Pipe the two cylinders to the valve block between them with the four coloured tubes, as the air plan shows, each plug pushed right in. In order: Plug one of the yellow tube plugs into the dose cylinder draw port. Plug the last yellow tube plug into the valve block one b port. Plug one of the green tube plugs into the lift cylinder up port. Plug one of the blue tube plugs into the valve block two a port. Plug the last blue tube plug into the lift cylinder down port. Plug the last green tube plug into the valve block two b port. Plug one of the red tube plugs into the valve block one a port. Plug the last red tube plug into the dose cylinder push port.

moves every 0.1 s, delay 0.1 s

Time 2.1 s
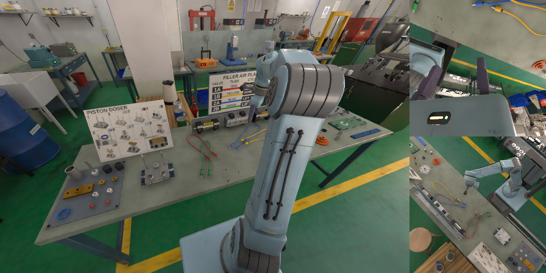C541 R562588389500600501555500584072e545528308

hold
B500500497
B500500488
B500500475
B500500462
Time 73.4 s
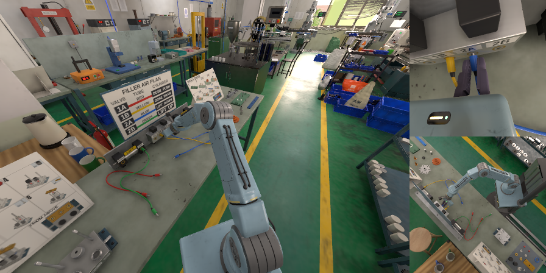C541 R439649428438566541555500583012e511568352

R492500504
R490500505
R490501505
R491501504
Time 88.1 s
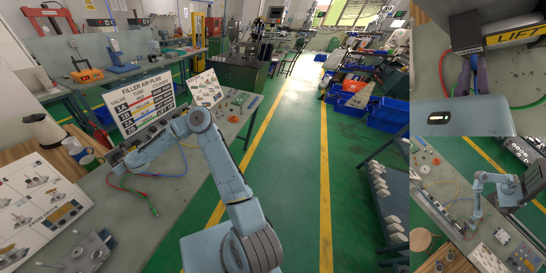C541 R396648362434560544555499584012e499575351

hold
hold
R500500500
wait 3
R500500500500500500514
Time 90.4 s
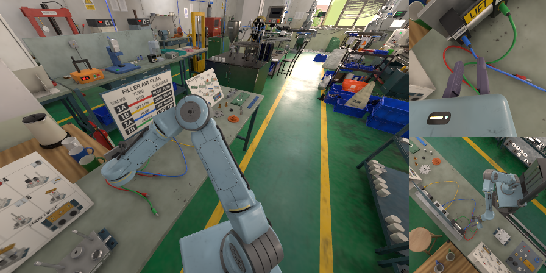C541 R410634349468566568590499543026e493556333

R512501484497530500500e476503483
R512502484497529500500
R512502485497530500500
R511501485498529500500
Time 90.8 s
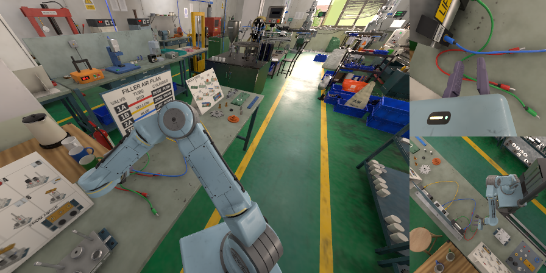C541 R416635342499569572600500501026e483556326

R511501484498529500500e481508490
R511501484499529500500e483509493
R511502484499529500500e485510494
R510502483499529500500
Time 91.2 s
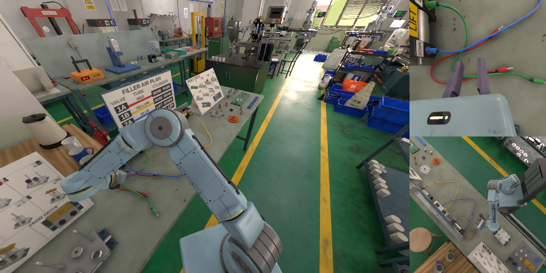C541 R421635335529571564591500458026e475559321

R511501484500529500500
R511501485500529500500
R510501484500529499500
R510502484500529499500e494511505
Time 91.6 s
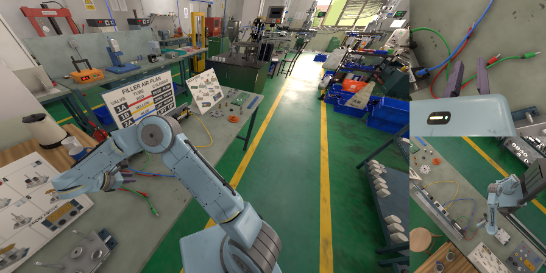C541 R425636329551572548568500427026e471562319

R510502484501528499500e497511509
R511501485501529498500e499510510
R510501485500529497500
R510502485500528497500
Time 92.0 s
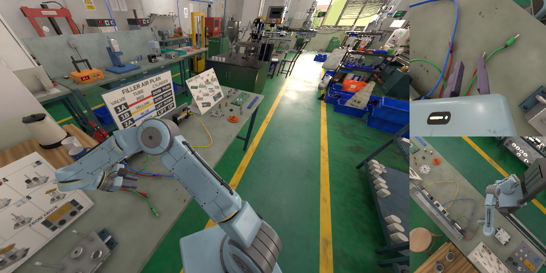C541 R430636321569570518525500403026e469567322

R510501485500528497500
R510501485499529497500e512512524
R509502485499529497500e515514527
R509502486499528497500e518513527
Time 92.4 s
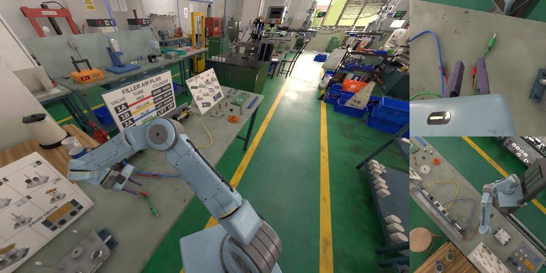C541 R434637314573567487482500402026e472571330

R509501486498528497500
R509503486498527497500
R508507488498525498500
R506512490498521498500
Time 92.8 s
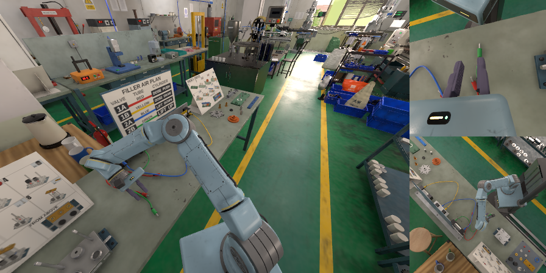C541 R438638308565563456443501417026e481576341

R504520494498513499500e511515516
R501524497499507500500
R500521499
R501513500
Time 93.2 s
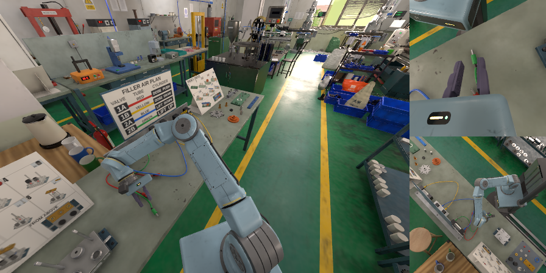C541 R440645305555560442427501432026e486581348

R500508500
R500504500
hold
hold
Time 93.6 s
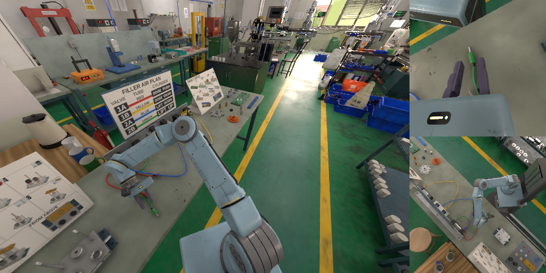C541 R440649305554560442427500432026e485583348

R506506498500495500500
R512512496500491500500
R512516495500490500500
R510518496499491500500
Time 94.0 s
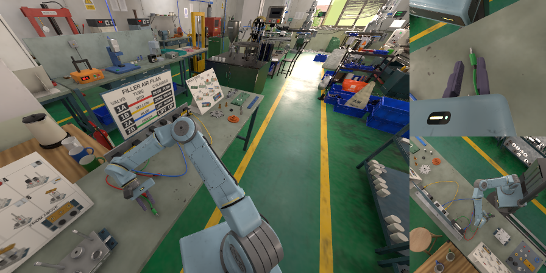C541 R442652304558560445431500427026e484584348

R507517497e497511503
R505514499500499500500e500509504
R503510500e500507503
R501506500
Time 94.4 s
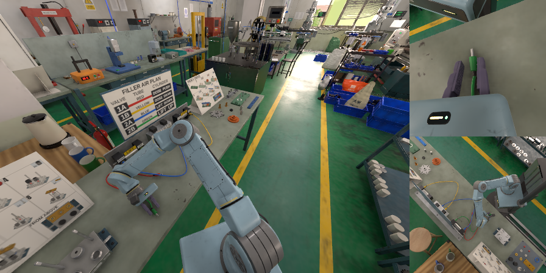C541 R446659302562560450437500422026e482588349

hold
R500503500501500500474
hold
hold
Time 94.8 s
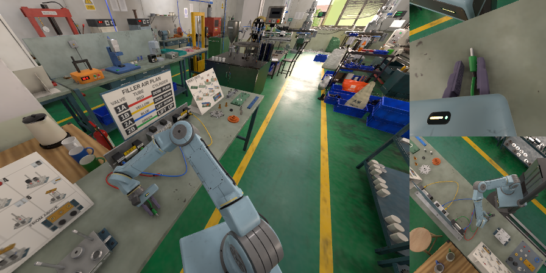C541 R446660302562560450437500422025e482589349

hold
hold
hold
hold
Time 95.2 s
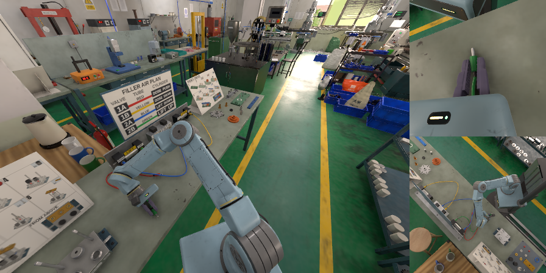C541 R446660302562560450437500422012e482589349

hold
R502495499
R504484497
R507469495500499500500
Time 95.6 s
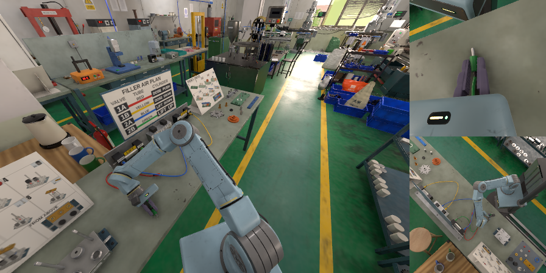C541 R447660302562560450437500422012e483588349

R510460496500497500500e513472495
R511456504500491500500e512470491
R511460514500485500500e507471487
R508470522500480499500
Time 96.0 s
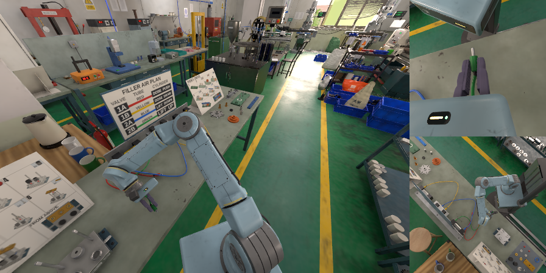C541 R450643302565561454442500418012e487576346

R506481528500476499500
R503492533500474499500
R502497537500473499500
R501500540500472499500
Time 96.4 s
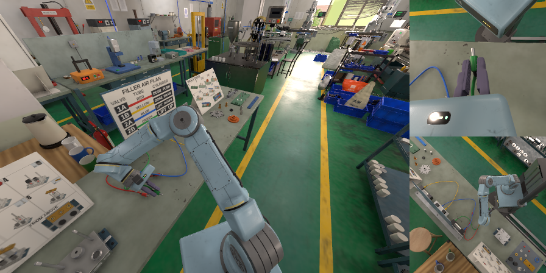C541 R453634313577560478472500404012e486567339

R501501541500470500500
R502501543501469500500e498488488
R502502543501469500500e503490493
R501502543500469500500e507490496
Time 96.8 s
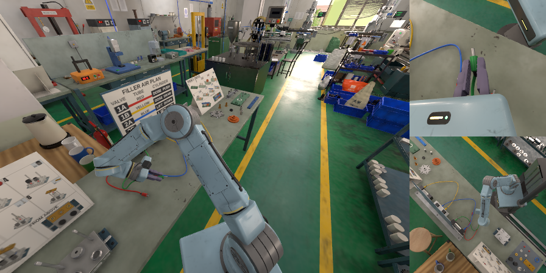C541 R454635331579560512515500401012e484561332

R501501543500469500500e511490499
R501501544500469500500e515491502
R500502544500469500500e519492505
R500502544501469500500e523492508
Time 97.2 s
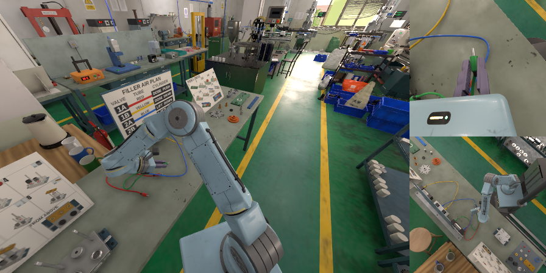C541 R455635350566560545557499418012e488557331

R501502544500469500500
R500502543500469500500
R500502544500469501500
R500502542500470501500e538497515
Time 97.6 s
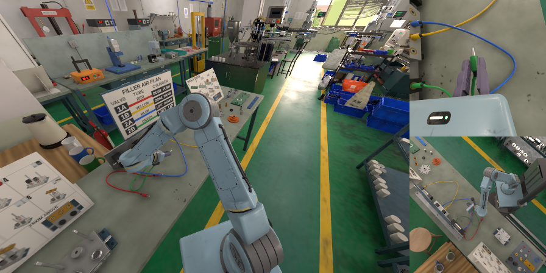C541 R455636369539560570588499452012e499553335

R500502543500469500500e542501517
R499502543500469500500e543503517
R499502543499469500500e545506517
R499502542499469500500e546510518
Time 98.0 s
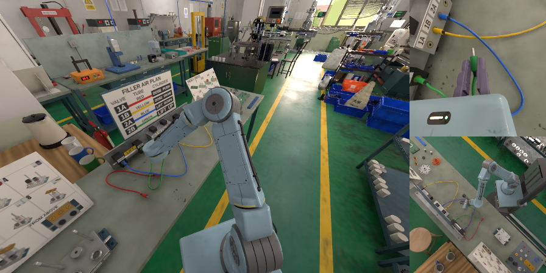C541 R455636388504560580600500495012e516553342

R499502542500469501500
R499502541500470501500
R499502541500471501500
R499502538500473501500
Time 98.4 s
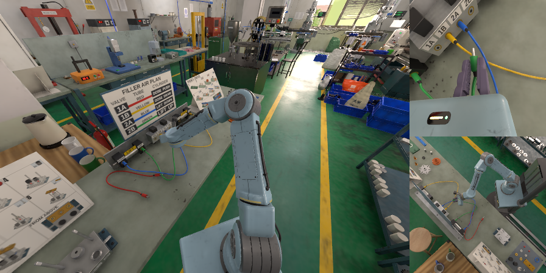C541 R455637406469560574592499539012e535559349

R499502535499475500500
R499502530500478500500
R499502526500481501500
R498505523500485501500
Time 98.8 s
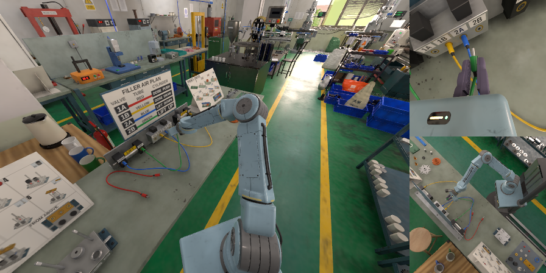C541 R454638421445561557572500570012e541564353

R496507521500487501500
R494515518500490500500e473509505
R493521514500494500500
R492520509500497500500
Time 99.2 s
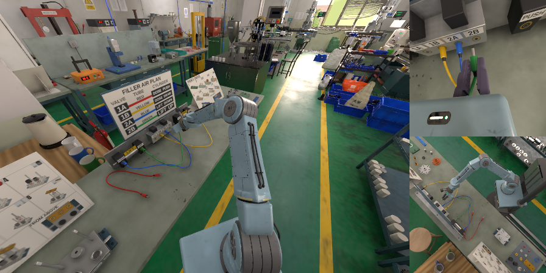C541 R453642430434560545556500583012e531566354

R495515505
R497508502
R498504501
hold
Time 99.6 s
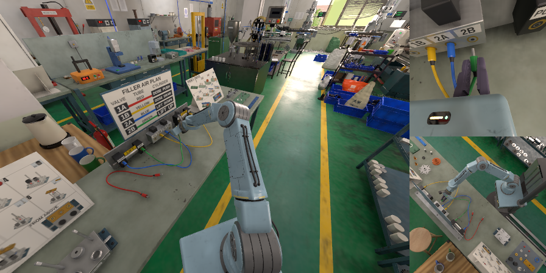C541 R450649433433560543554500584012e528572358

R500501500
hold
hold
hold
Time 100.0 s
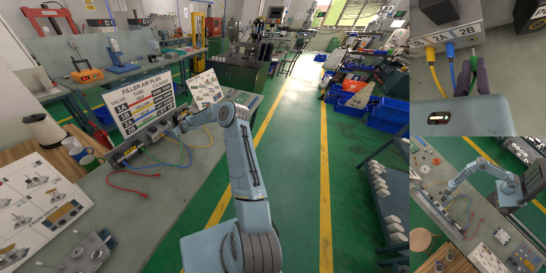C541 R450649433433560543554500584012e528572358

R498500502
R496500503501500501500
R496500504
R497500505
R495499504
